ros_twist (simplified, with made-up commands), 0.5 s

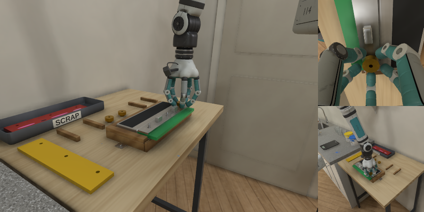R 410 -238 62, 0 0 -100, 19 -98 0, 36, tips 0 -26 146, 25 -8 146, 15 21 146, -15 21 147, -24 -8 147. Base. Camera 367 396 258, 18 -93 -32, -98 -20 3

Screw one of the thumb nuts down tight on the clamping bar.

twist: {linear: {x: -0.001, y: 0.000, z: 0.000}, angular: {x: 0.00, y: 0.00, z: 1.99}}
gripper: {position: 0.036}
thumb: {thumb_x: 0.000, thumb_y: 0.000, thumb_z: 0.000}
index: {index_x: 0.000, index_y: 0.000, index_z: 0.000}
middle: {middle_x: 0.000, middle_y: 0.000, middle_z: 0.000}
ring: {ring_x: 0.000, ring_y: 0.000, ring_z: 0.000}
little: {little_x: 0.000, little_y: 0.000, little_z: 0.000}
cmd_vel: {linear: {x: 0.000, y: 0.000}, angular: {z: 0.000}}
